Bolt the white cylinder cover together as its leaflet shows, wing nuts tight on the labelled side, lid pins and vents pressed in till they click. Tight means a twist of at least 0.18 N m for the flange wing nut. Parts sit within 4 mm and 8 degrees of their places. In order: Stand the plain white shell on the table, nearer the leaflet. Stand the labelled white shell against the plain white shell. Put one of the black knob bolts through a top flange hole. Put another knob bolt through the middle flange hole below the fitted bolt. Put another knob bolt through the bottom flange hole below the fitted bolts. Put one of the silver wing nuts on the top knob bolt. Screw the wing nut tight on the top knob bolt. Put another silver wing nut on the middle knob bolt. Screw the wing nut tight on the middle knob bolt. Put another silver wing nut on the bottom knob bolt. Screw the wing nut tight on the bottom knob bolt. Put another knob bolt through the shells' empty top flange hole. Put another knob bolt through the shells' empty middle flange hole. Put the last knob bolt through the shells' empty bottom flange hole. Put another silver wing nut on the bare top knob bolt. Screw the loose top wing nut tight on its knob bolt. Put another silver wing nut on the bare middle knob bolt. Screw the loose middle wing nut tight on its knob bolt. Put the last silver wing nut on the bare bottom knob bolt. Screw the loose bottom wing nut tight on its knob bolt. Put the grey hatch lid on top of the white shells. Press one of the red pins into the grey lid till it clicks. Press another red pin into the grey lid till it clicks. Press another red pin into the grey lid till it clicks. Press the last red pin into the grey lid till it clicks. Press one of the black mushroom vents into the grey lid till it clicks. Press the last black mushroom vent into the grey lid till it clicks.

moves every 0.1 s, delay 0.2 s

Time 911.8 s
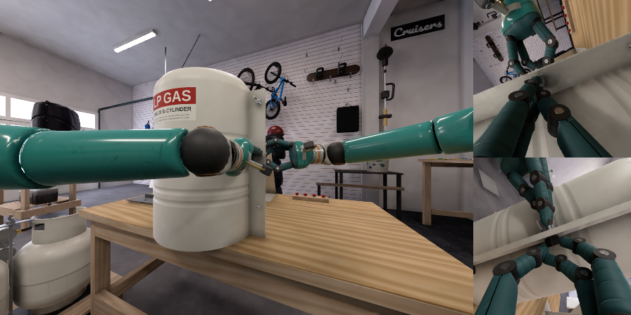C500 R521501373400503500497405531000t500488645i512517646m488492640e610487306 L510505361536507593461591509000t500479644i512476658m488488656e416502290 E486500

R500500500t500497500i500503500m500503501 L506503487479501456500i500518496m500511497e508540481
Rt500496500i500503500m500505501 L502503488488500473500i500509498m500507499
R500500500t500490500i500509500m500521504 L499502490497500494500i500506499m500506499
Rt500490500i500506500m500524505 L502501486504500511500i500507499m500506499
R501500501t500494500i500502500m500521504 L505501482509500520500i500508499
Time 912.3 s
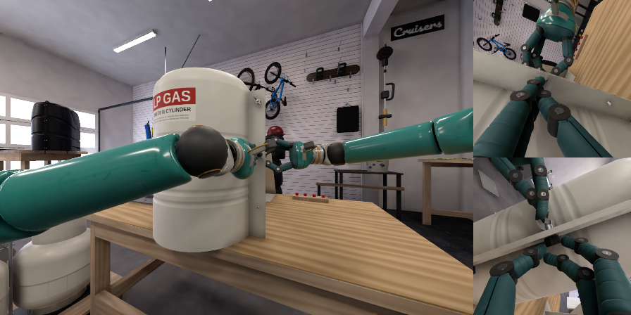C500 R521501373400503499497405532007t500484646i512521646m488495641e610487306 L513506356542509590525595479000t500479644i512480657m488484657e419519283 E486500

R506500501t500499500i500497500m500512502 L505502484509500519500
R512500501m500507501 L504501489506500514500m500506499e501489507
R519499501 L503501494503500508500
R523499501 L501500498m500506499
R521500501 Lm500506499
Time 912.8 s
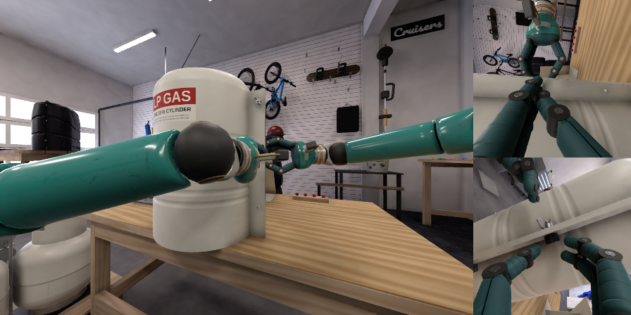C500 R523501373400503499497405532030t500476646i512524647m488521646e611487305 L515507348540509591499600491000t500478643i512477657m488482657e419515285 E486500

R515500501
R507500500 Lm500509498
R502500500
hold
Lm500508499
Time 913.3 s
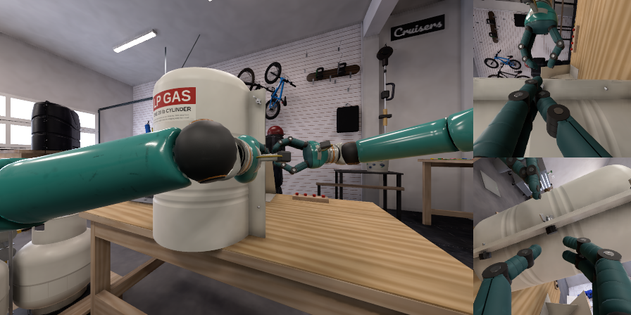C500 R532501373400503499497405532030t500476646i512523646m488522646e613486303 L515507348540509591496600492000t500478643i512477657m488482657e419514285 E486500

Lt500486490i500513498m500503500
Lt500501500i500504499m500495500
Lt500532512i500482499m500478500
Lt500564513i500464496m500457495
Lt500588505i500453491m500452493
Lt500569493i500466491m500462490
Lt500539489i500479492
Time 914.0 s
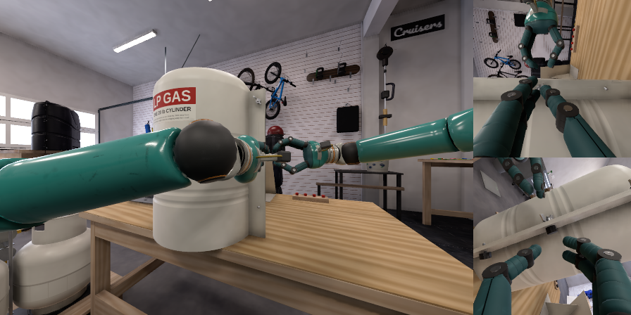C500 R532501373400503499497405532030t500476646i512523646m488522646e613486303 L515507348540509591496600492025t500505654i512462657m488464657e419514285 E486500

Lt500517493
hold
L499500499t500498499i500503499m500502499
L495501496498500501500t500489499i500511499m500511499
L488502492494501502500t500489500i500511500
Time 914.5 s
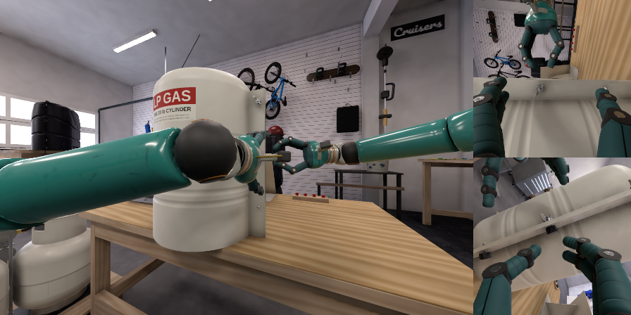C500 R532501373400503499497405532030t500476646i512523646m488522646e613486303 L515507348540509591496600492126t500574646i512427647m488427647e419514285 E486500

L478503486490503502500t500490499i500511499m500510499
L467504479486504503500t500493500i500512500m500511500e462481492
L458505474482503505500t500494500i500512500m500512500e455471490
L453506471479503506500t500495500i500513500m500512500e452467485
L451507470477502505500t500494500i500512500m500511500e453466479
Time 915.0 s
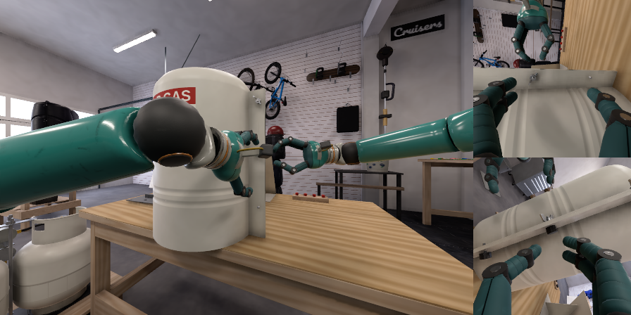C500 R532501373400503499497405532030t500476646i512523646m488522646e613486303 L506508342543523587493597478100t500560646i512443646m488442647e408510283 E486500

L451507470477500505500t500493500i500512500m500512500e457464476
L450506471477497505500t500492500i500512500m500512500
L449506473476495505500t500491500i500512500m500512500
L449506474476493505500t500490500i500512500m500512500
L448506474477490505500t500491500i500512500m500512500
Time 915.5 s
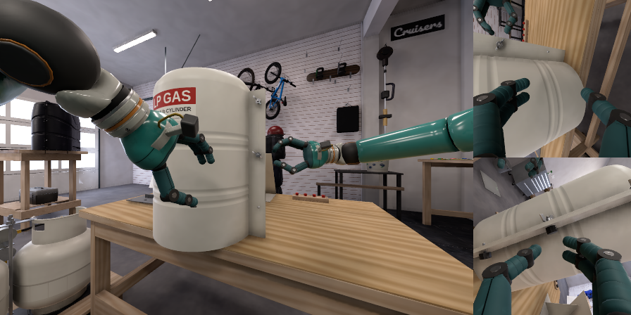C500 R532501373400503499497405532030t500476646i512523646m488522646e613486303 L478513325539560569484579440072t500550646i512462647m488461647e383492271 E486500

L448506475478488505500t500490500i500512500m500512500e478472468
L448506476479486505500t500488500i500505500m500505500e482473468
L447505478480482505500t500488500i500505500m500506500
L446504479481479505500t500487500
L445505479483477504500t500498499m500503499
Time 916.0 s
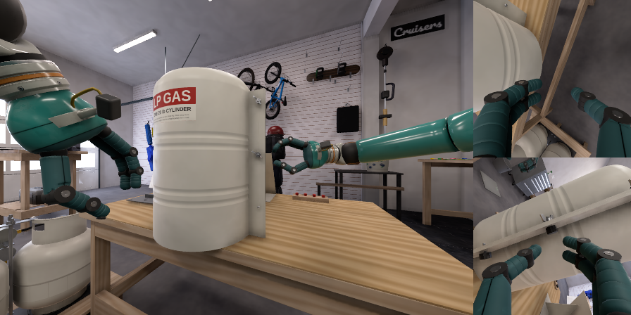C500 R532501373400503499497405532030t500476646i512523646m488522646e613486303 L450517310522587544494546412040t500535646i512478647m488477647e369476253 E486500

L445505480484475504500t500496498i500505499m500505499
L445504480486473504500t500498500i500501500m500501500
L445504481489472504500t500494499i500502499m500502499
L445504482491471503500t500494499i500502499m500502499
L444504482492469503500t500498500i500498500m500499500
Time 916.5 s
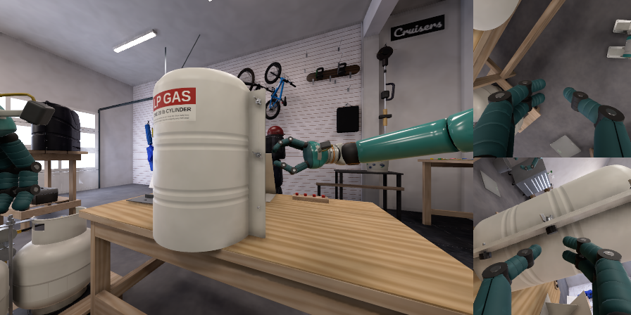C500 R532501373400503499497405532030t500476646i512523646m488522646e613486303 L419519297501598519534518408024t500524645i512483646m488482646e364467235 E486500

L444504482494468502500i500499500m500500501
L444503482496467502500t500498500i500502500m500502500
L445503482497467501500t500500501i500500501m500499500
L444503482499467500500i500498501
L443504481500468500500m500497501e507486477
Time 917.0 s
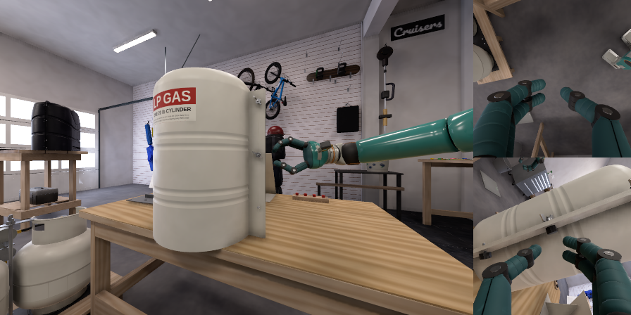C500 R532501373400503499497405532030t500476646i512523646m488522646e613486303 L388522286490599503580510441020t500520645i512483646m488483646e364456216 E486500

L443503481500468499500
L444503481501469498500
L444504479502469498500
L445504478503471498500
L446504478503472498500
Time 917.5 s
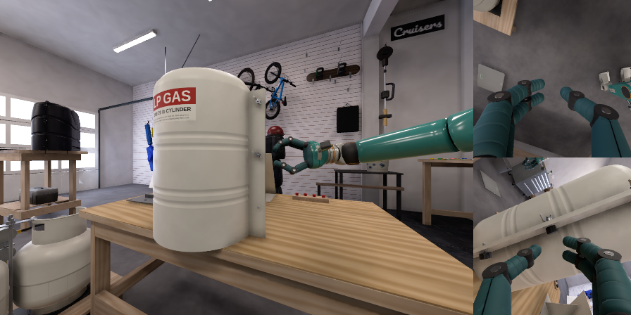C500 R532501373400503499497405532030t500476646i512523646m488522646e613486303 L357523275493600496600507499022t500520646i512481647m488481647e368449204 E486500

L451504480502475498500
L459504482502479498500
L471503487502485498500
L482501493501491499500
L491501497
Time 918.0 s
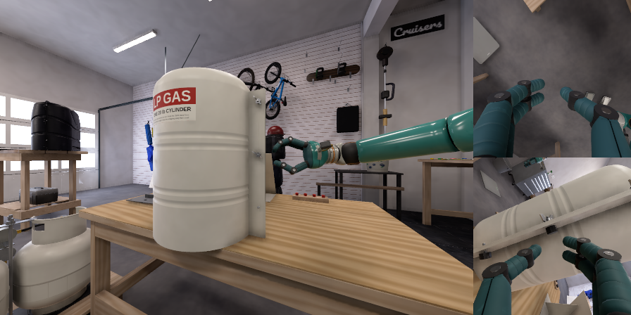C500 R532501373400503499497405532030t500476646i512523646m488522646e613486303 L329526263499600499588501548022t500520646i512481647m488481647e368447203 E486500

hold
hold
hold
B500501499
B501502497
B502505493
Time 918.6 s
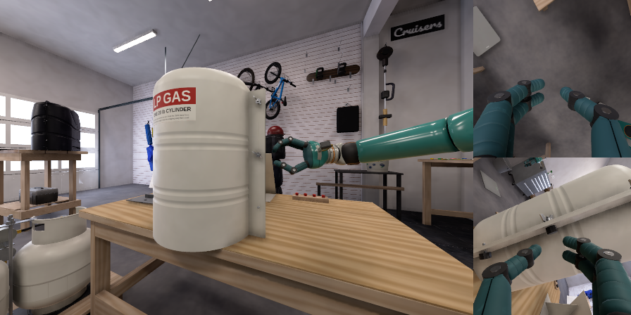C500 R532501373400503499497405532030t500476646i512523646m488522646e613486303 L324526261500600500584500555022t500520646i512481647m488481647e368448203 E486500

L500500500 B503508489
B504510486
B505512482
B506515479
B507518476
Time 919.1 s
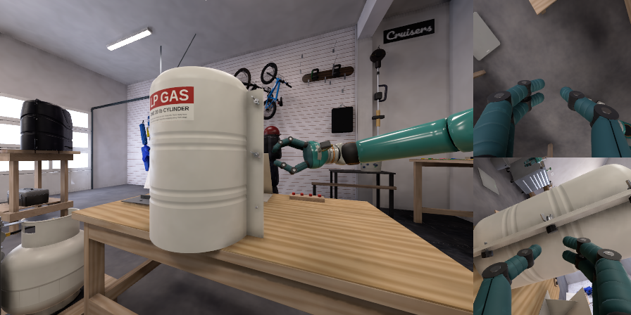C500 R532501373400503499497405532030t500476646i512523646m488522646e613486303 L324526261500600500584500555022t500520646i512481647m488481647e368448203 E486500

B508520473
B509521469
B510523466
B511526463
B512528461
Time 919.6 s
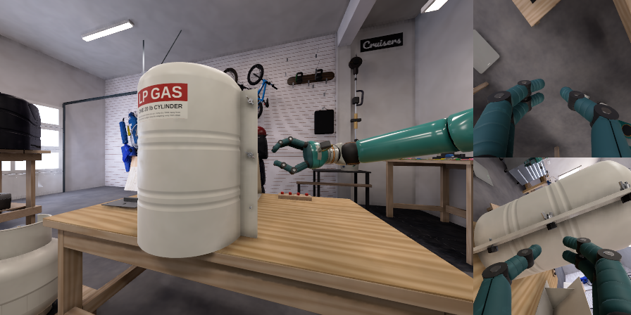C500 R532501373400503499497405532030t500476646i512523646m488522646e613486303 L324526261500600500584500555022t500520646i512481647m488481647e368448203 E486500

B513529458
B513530456
B514532454
B515534452
B515535451
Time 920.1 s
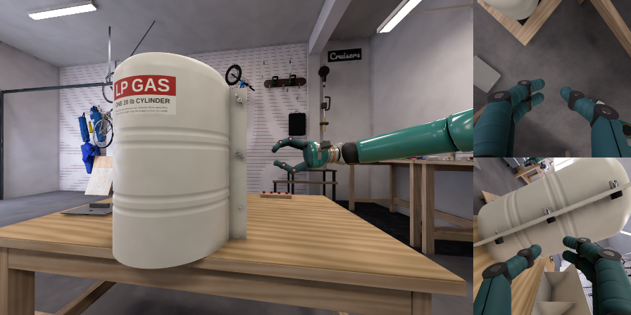C500 R532501373400503500497405532030t500476646i512523646m488522646e613486303 L324526261500600499584500555022t500520646i512481647m488481647e368448203 E486500

B515535449
B516536447
B516537447
B517538446
B517539445
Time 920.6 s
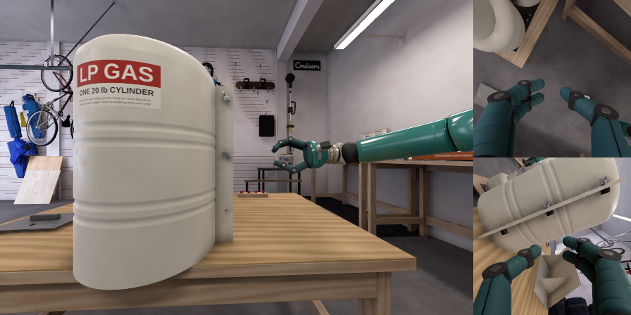C500 R532501373400503500497405532030t500476646i512523646m488522646e613486303 L324526261500600500584500555022t500520646i512481647m488481647e368448203 E486500

B517538445
B517538444
B517539444
B517539445
B517538445
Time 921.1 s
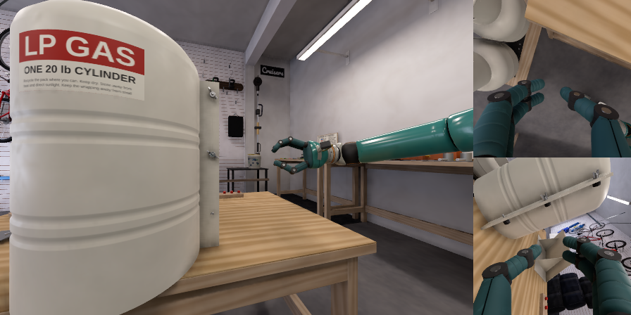C500 R532501373400503500497405532030t500476646i512523646m488522646e613486303 L324526261500600500584500555022t500520646i512481647m488481647e368448203 E486500

B517537447
B516536448
B515536449
B515534451
B515534452
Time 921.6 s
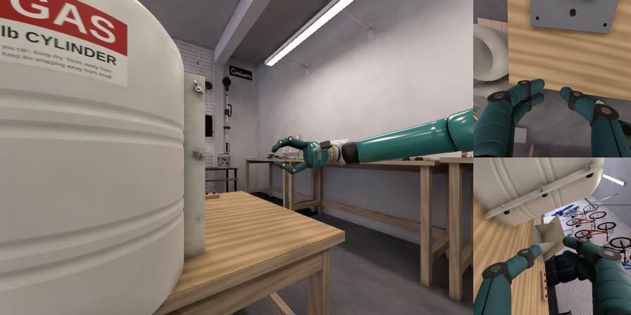C500 R532501373400503500497405532030t500476646i512523646m488522646e613486303 L324526261500600499584500555022t500520646i512481647m488481647e368448203 E486500

B514532454
B513531456
B512529459
B512527461
B511525464
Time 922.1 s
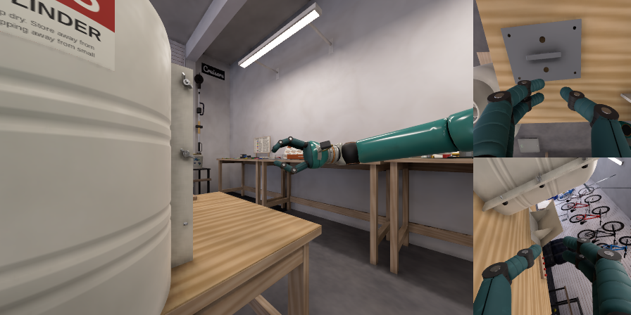C500 R532501373400503500497405532030t500476646i512523646m488522646e613486303 L325526261500600499584500555022t500520646i512481647m488481647e368448203 E486500

B510523466
B508521470
B507519473
B507517476
B506514479
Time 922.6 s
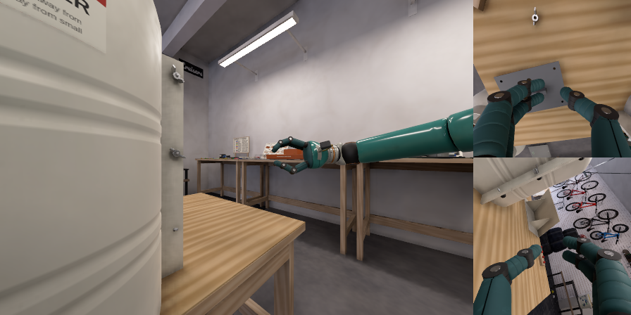C500 R532501373400503500497405532030t500476646i512523646m488522646e613486303 L325526261500600499584500555022t500520646i512481647m488481647e368448203 E486500

B505512483
B504510487
B503507490
B502505493
hold
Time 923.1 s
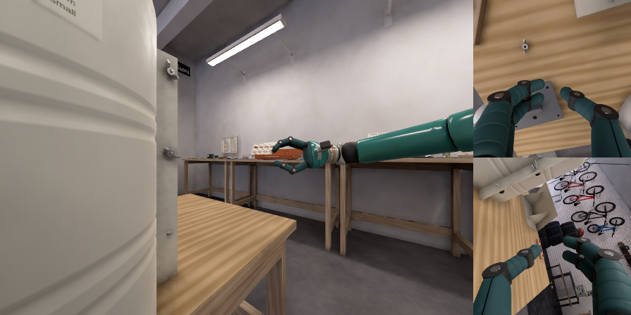C500 R532501373400503499497405532030t500476646i512523646m488522646e613486303 L324526261500600499584500555022t500520646i512481647m488481647e368448203 E486500

hold
hold
hold
hold
E505501
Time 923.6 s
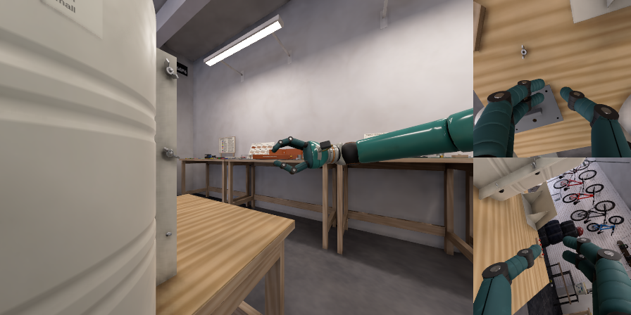C500 R532501373400503499497405532030t500476646i512523646m488522646e613486303 L324526261500600500584500555022t500520646i512481647m488481647e368448203 E486500

E525504
E557509
E590514
E616519
E627521
E621520
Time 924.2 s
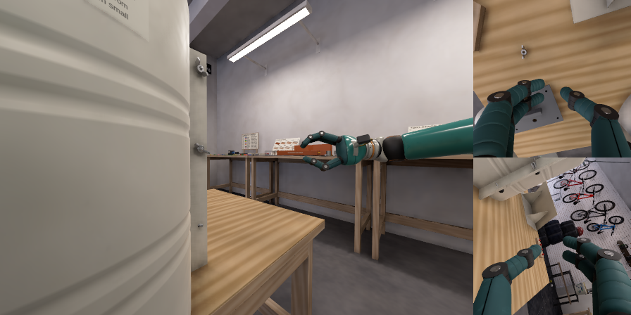C502 R561500364402503519504405532030t500476646i512523646m488522646e626485280 L335525295500600500593500537022t500520646i512481647m488481647e366447230 E497502

E600516
E566510
hold
hold
hold
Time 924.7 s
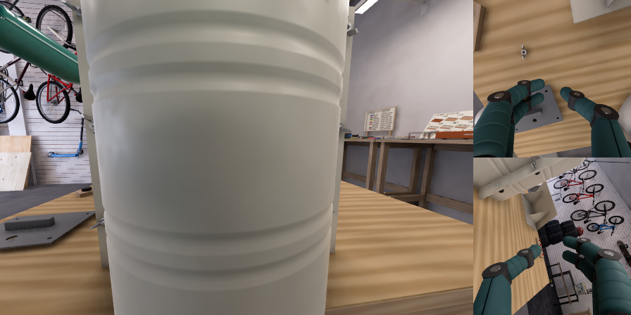C507 R628498306430503571521405524030t500476646i512523646m488522646e635483199 L403523375500600500598500479022t500520646i512481647m488481647e392445304 E532507

hold
hold
hold
L497504503
L494510506500500499500
L489518511
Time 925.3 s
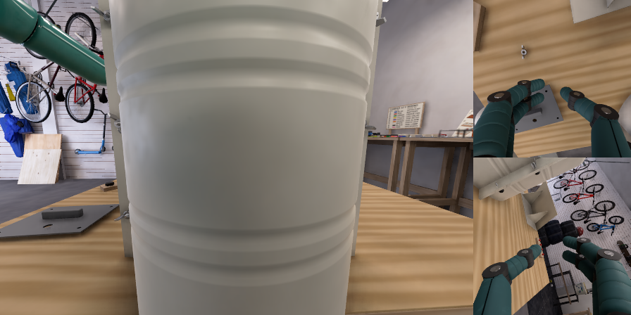C507 R632498299433503574522405523030t500476646i512523646m488522646e633483193 L410523380500600500597500474022t500520646i512481647m488481647e395445309 E534508

L485525515499500499500
L481532519
L478536522
L479534521501501500500
L483528518501501501500
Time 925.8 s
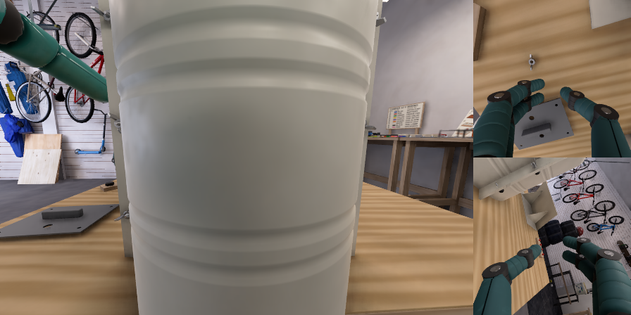C507 R632498299433503574522405523030t500476646i512523646m488522646e633483193 L402536388501600499597498474022t500520646i512481647m488481647e398452316 E534508

L487520512501501502500
L492513507
L496506504
hold
hold
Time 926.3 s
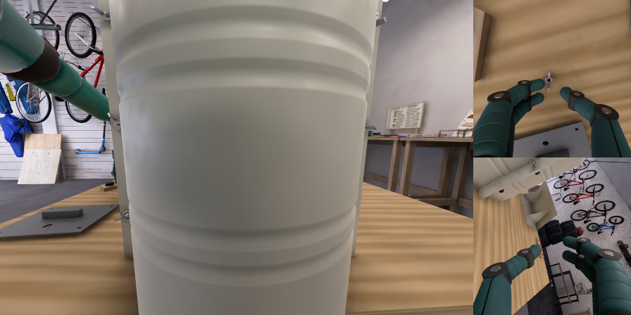C507 R632498299433503574522405523030t500476646i512523646m488522646e633483193 L394548395500600499596499472022t500520646i512481647m488481647e403465324 E534508

hold
L500504501
L499508502
L499514502
L499517502
L500515501
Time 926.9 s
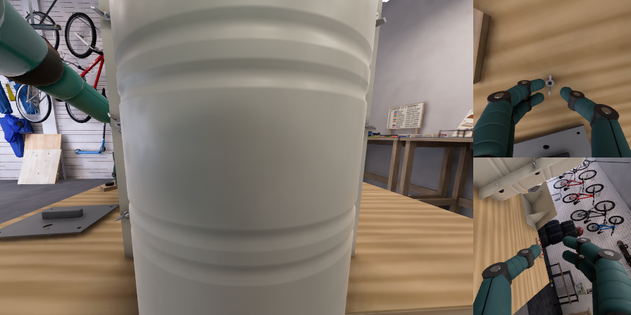C507 R632498299433503574522405523030t500476646i512523646m488522646e633483193 L394550395500600500596500472022t500520646i512481647m488481647e404467325 E534508

L500510500501499500500
L500506500
hold
hold
Lt500495500i500504500m500504500
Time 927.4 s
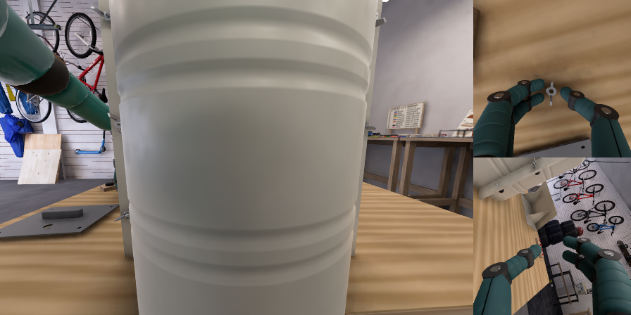C507 R632498299433503574522405523030t500476646i512523646m488522646e633483193 L394556396500600500596500473022t500521646i512481647m488481646e405471327 E534508

Li500505500m500505500
Lt500494500i500505500
Lt500494500i500505500m500505500
Lt500494500i500505500m500505500
Lt500494500i500505500m500505500
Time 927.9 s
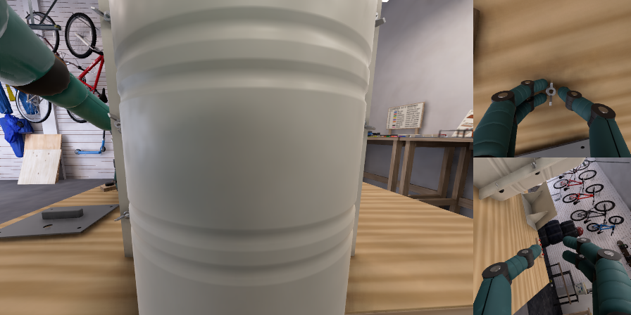C507 R632498299433503574522405523030t500476646i512523646m488522646e633483193 L394556396501600500596500473014t500517646i512486647m488485646e405471327 E534508

Lt500494500i500505500m500505500
L499503500t500498499i500501500m500501500
Lt500494497i500503498m500503498
Lt500493497i500504498m500504498
Lt500493497i500504498
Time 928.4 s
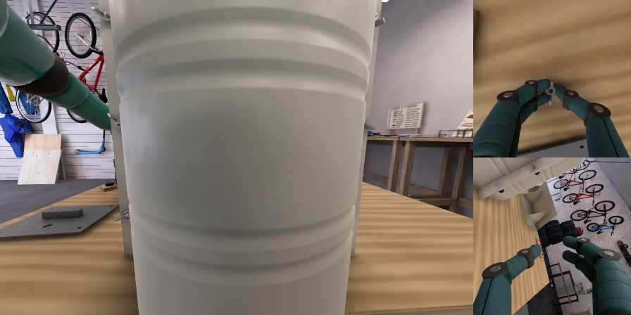C507 R632498299433503574522405523030t500476646i512523646m488522646e633483193 L394556396501600500596499473007t500514647i512490647m488489647e405471327 E534508

hold
Li500504498
hold
hold
hold
hold
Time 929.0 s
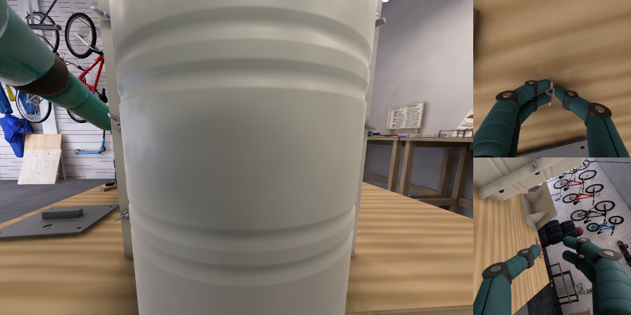C507 R632498299433503574522405523030t500476646i512523646m488522646e633483193 L394556396501600500596500473005t500512646i512490646m488490646e405471327 E534508

L500500500
L500496500
L500489500
L500482500
L500482499
L499485499
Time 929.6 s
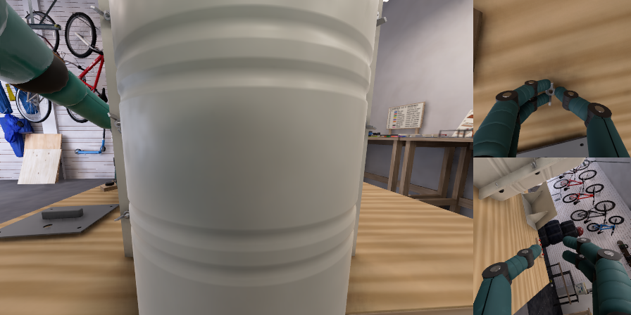C508 R632498299433503574522405523030t500476646i512523646m488522646e633483193 L394554396500600500596500473005t500512646i512490646m488489647e405469326 E534508

L500492500
L500497501
hold
hold
R499505499t500496499i500504500m500505500 L500494500
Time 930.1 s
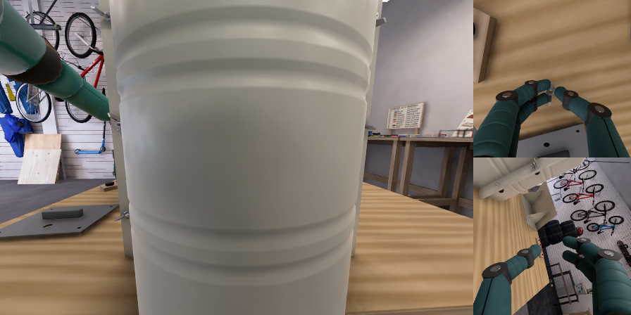C507 R632498299433503574522405523030t500476646i512523646m488522646e633483193 L394547396500600500596500473005t500512646i512490646m488489647e404466325 E534508

R498511499500499500500t500495499i500505500 L500485500
R496519498500499501500t500496500i500504500 L500473499i500504499m500505498
R495527497499498502500 L500464499
R493535497499498502500 L500459500
R492541497499498502500 L499460500
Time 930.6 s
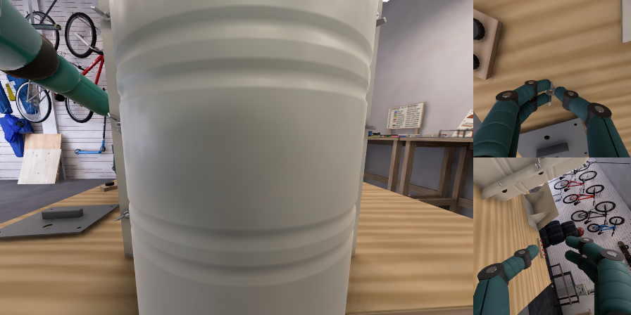C508 R631502299432502574522405523038t500472645i512527647m488527646e633485193 L394541396500600500596500473005t500512646i512490646m488489647e403463324 E534508

R492537497500498502500 L500470500
R493531497500498502500 L500481500
R496522498 L500492500
R498513499499499500500
R498506499
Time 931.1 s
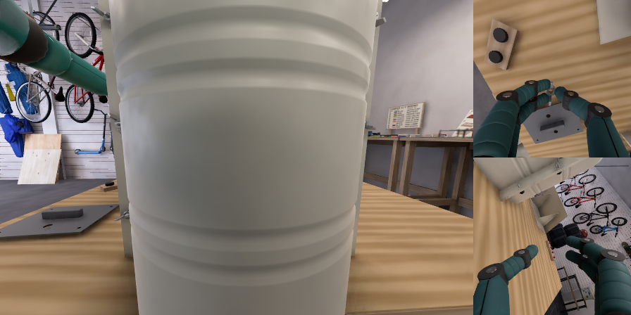C507 R627521297429500571525407525039t500471646i512528647m488527646e631495196 L394523396500600500596500473005t500512646i512490647m488489646e402458321 E534508

R499502500500500500500
hold
hold
hold
B500499502
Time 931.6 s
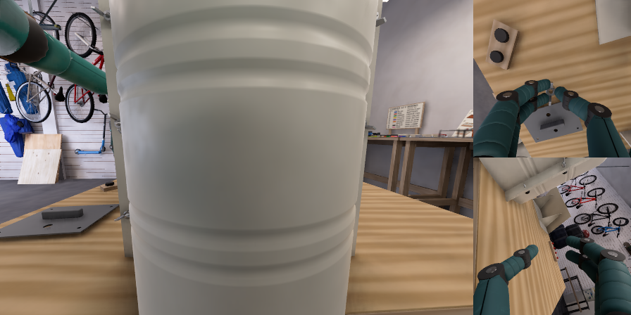C507 R626525297429500570525407526039t500471646i512528647m488527646e630497197 L394522396500600500596500473005t500512646i512490647m488489646e402458321 E534508

B499496505
B498494508
R501500499 B498492511
B498489514
B497486517
B496484520
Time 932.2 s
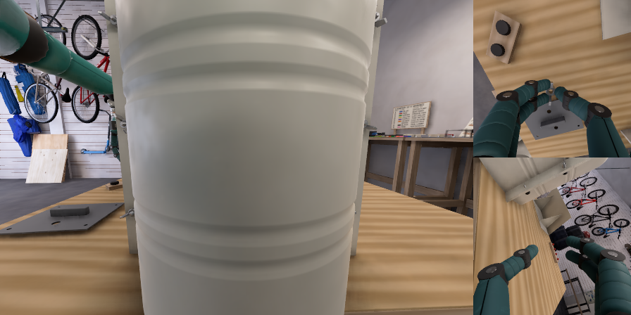C507 R626525297429500570525407526039t500471646i512528647m488527646e631497197 L394522396500600500596500473005t500512646i512490647m488489646e402458322 E534508

B496483523
B495481526
B495478529
B495476531
B494474534
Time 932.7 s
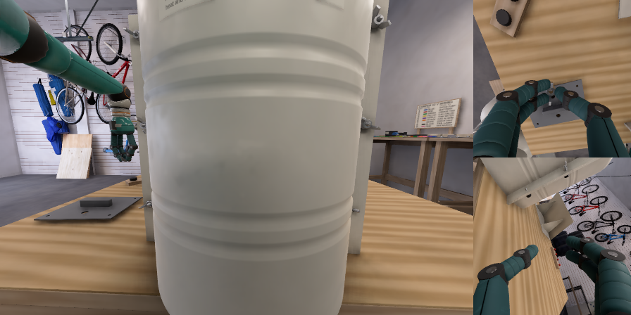C508 R626525297429500570525407526039t500471646i512528647m488527646e631497197 L394523396500600500596500473005t500512646i512490647m488489646e402458321 E534508

B494472536
B494470539
B493469540
B493468542
B493467544
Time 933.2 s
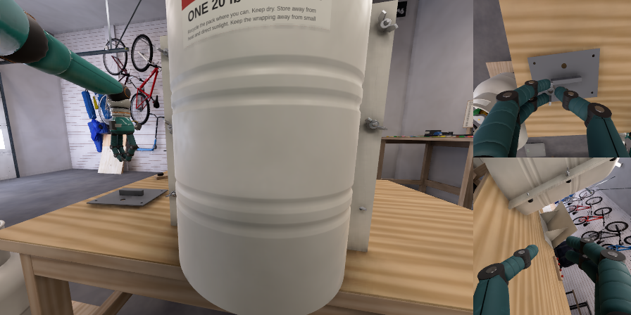C507 R626525297429500570525407526039t500471646i512528647m488527646e631497197 L394522396500600500596500473005t500512646i512490647m488489646e402458321 E534508

B493465546
B492464547
B492463548
B492462549
B492461550
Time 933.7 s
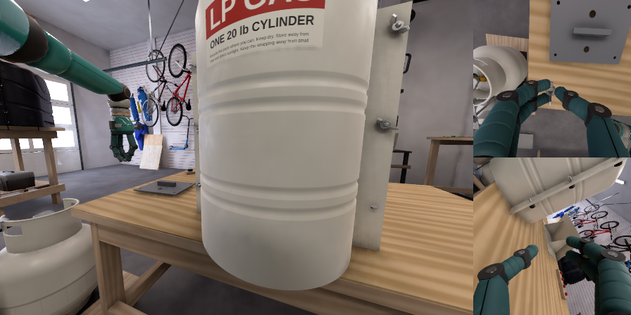C507 R626525297429500570525407526039t500471646i512528647m488527646e630497197 L394522396500600500596500473005t500512646i512490647m488489646e402458321 E534508

B492461551
B492461552
B492461552
B492460552
B492460551
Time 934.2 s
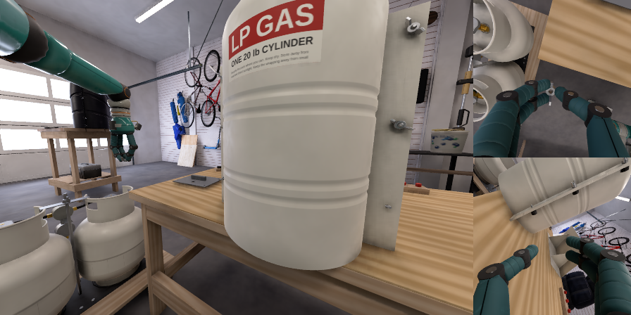C507 R626525297429500570525407526039t500471646i512528647m488527646e630497197 L394522396500600500596500473005t500512646i512490647m488489646e402458322 E534508

B492460551
B492461551
B492462551
L500500500 B492462550
B492463548
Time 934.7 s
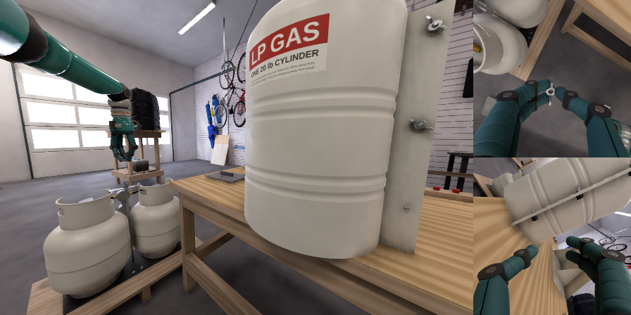C507 R626525297429500570525407526039t500471646i512528647m488527646e630497197 L394522396500600500596500473005t500512646i512490647m488489646e402458322 E534508

B492464547
B493465546
B493466544
B493468542
B493469540
